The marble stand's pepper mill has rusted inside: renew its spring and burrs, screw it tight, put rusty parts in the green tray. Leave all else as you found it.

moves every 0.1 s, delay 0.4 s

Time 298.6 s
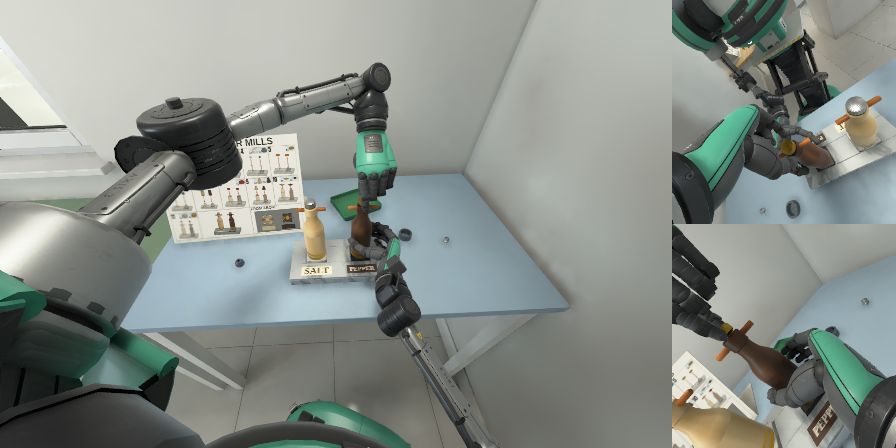C543 R514602345437514577577500563058t515510624i521583625m504583625r487584622l473583611e560604216 L512575345500600501496499600021t515479625i515428626m506457575r490460566l479461560e452530318 E521540

Ri500498500m500499500r500495500
Rt501508500i500498500m500499500r500495500
Rt501515499i500495499m500498499r500497500
Rt501520497i500492498m500496498r500497499
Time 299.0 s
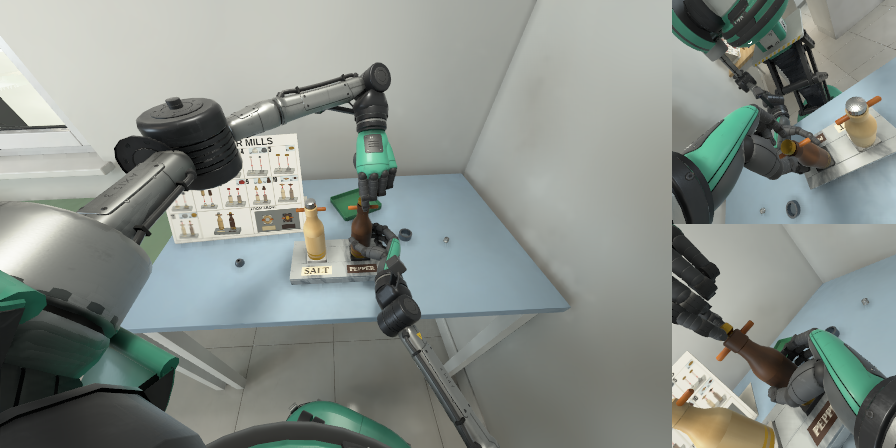C543 R514602345437514577577500563050t515512624i521577625m504577625r487578622l473585610e560604216 L512575345501600501496499600021t515479625i515428626m506457575r490460566l479461560e452530318 E521540

Rt501518497
Rt501518497i500490498m500494499
hold
Ri500490499
hold
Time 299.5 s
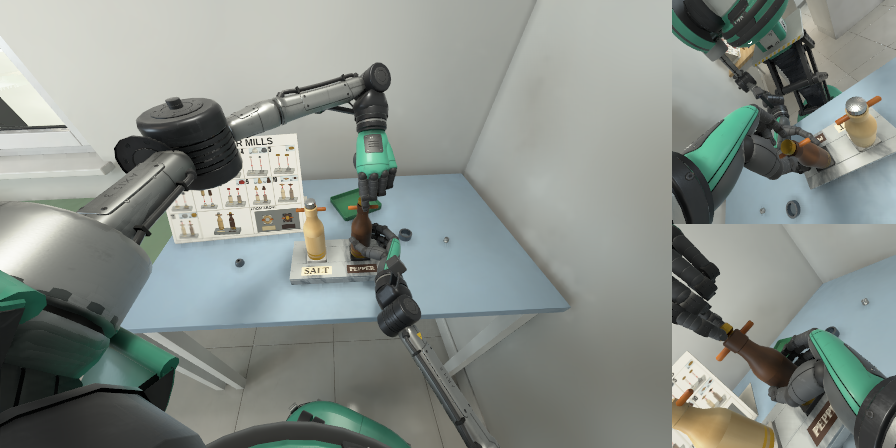C543 R514602345437514577577500563047t515514624i521576625m504576625r487575622l472590609e561604216 L512575345501600501496499600021t515479625i515428626m506457575r490460566l479461560e452530318 E521540

Lt500496500i500504500
Lt500494500i500506500
Lt500494500i500506500
Lt500494500i500506500
Lt500495500i500506500
Lt500498499i500503499
Lt500493497i501508497m500500498r500500499l500500499
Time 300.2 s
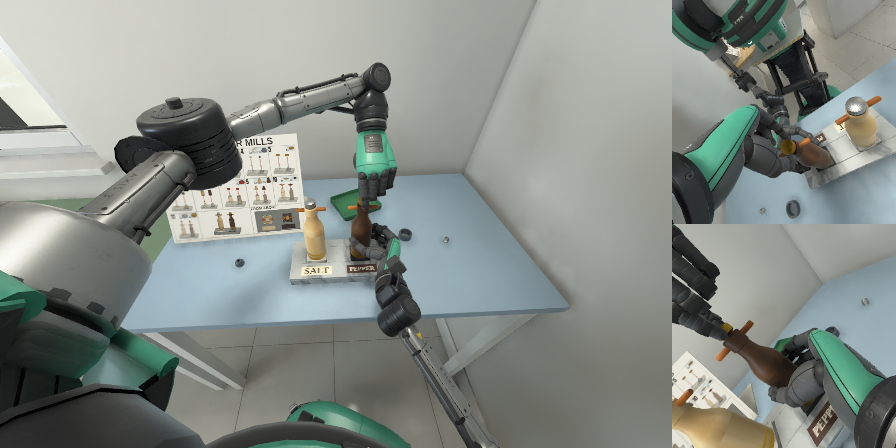C543 R514602345437514577577500563047t515513624i521575625m504576625r487575622l472590609e560604216 L512575345500600501496499600015t515474625i516433626m506457575r490460566l479461560e452530318 E521540

Lt501487496i502514495m500500497r500500497l500500497
L500499500500498500500t501483495i502516495m500500497
L500499500500486500500m500500497r500500497l501500497
L501499500500472500500m500500497r500500497e474500500
L500498500500457500500m500500497r500500497l501499498
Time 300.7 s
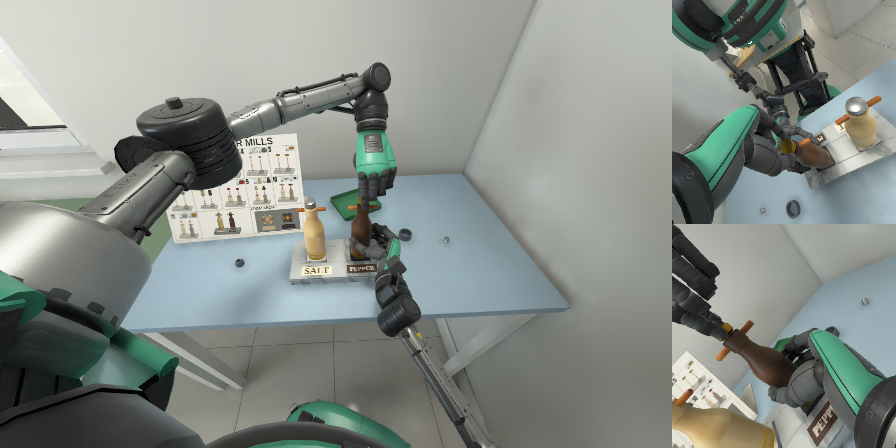C543 R514602345437514577577500563047t515513624i521575625m504576625r487575622l472590609e560604216 L512575345500600501496499600011t515472624i515436626m506456574r490460566l479461559e452530318 E521540

L500498500500447499500t504484496m500500497r500500497l500500498e447500495
L500498500500442499500
L500498500500440499500m500500497r500499497l500500498e442496485
L500498500500440498500
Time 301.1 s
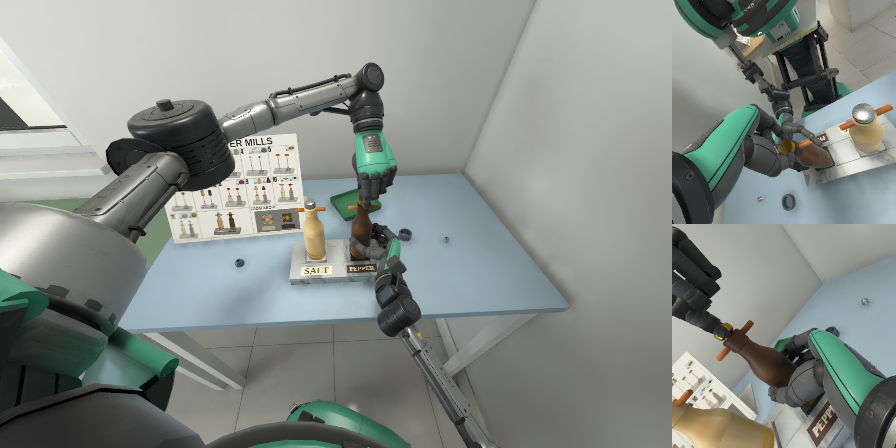C543 R514602345437514577577500563047t515514624i521575625m504576625r487575622l472590609e560604216 L513575345500600501478499598010t514471624i515437625m506456570r490460562l479461556e447530318 E521540

L500498500500441498500m500500497l500499498
L500498500500444498500m500500497r499499498e465487483
L501498500500448499500
L501498500500451499500
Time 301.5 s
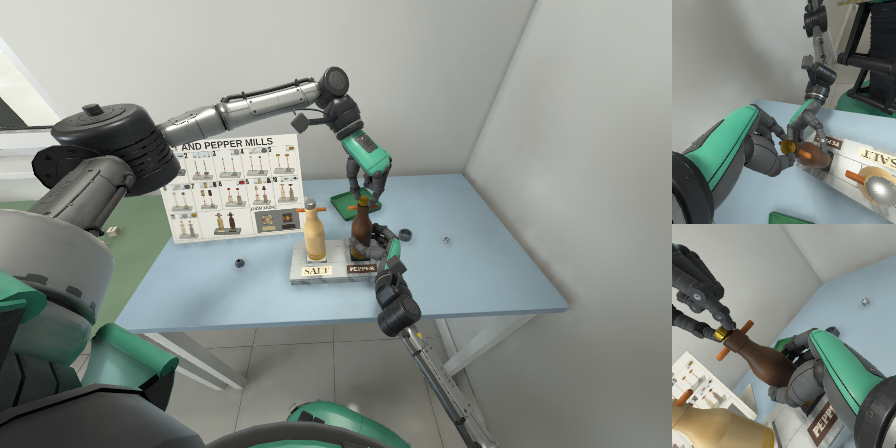C543 R514602345437514577577500563047t515514624i521575625m504576625r487575622l472590609e561604216 L513575345499600501417498555010t514471624i515437625m506456567r491460559l479461553e427530315 E521540

L500498500500452499500m500499499r500498499l500499499
L500499499500451499500
L500499500500448500500
L500499500500443501500
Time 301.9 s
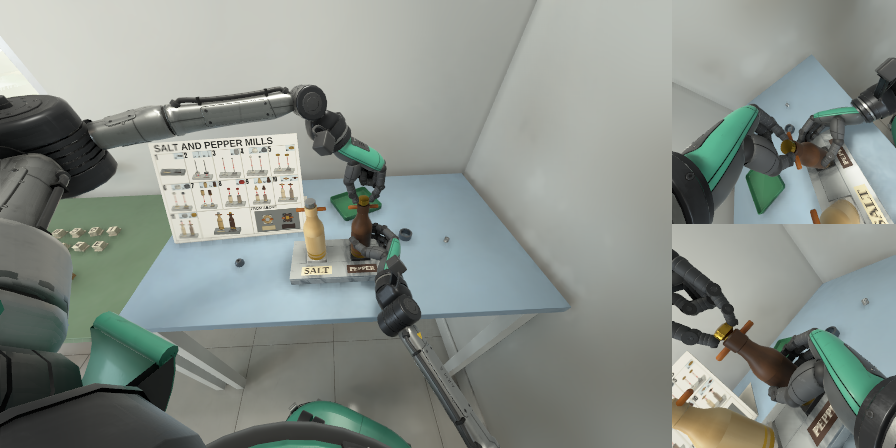C543 R514602345437514577577500563047t515514624i521575625m504576625r487575622l472590609e561604216 L513574346499600500402499481010t515471624i515437625m507456563r490458556l479460551e412525309 E521540

L500499501500441501500
Rt500518497r501497499 L500499501501440501500
L500499500500440501500e554488514
L499499500500442502500
